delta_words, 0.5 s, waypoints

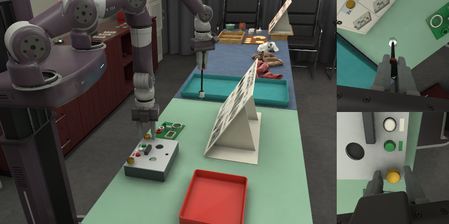R -99 585 980, -1 100 0, -100 -1 8, 40. L 135 414 1270, 0 100 0, -95 0 -31, 13. Base. Camera 1451, -1 45 89, 100 3 0

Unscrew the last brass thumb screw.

R left 1 up 1 ccw 19 close 40 L right 0 tipaway 0 close 13 B500500500
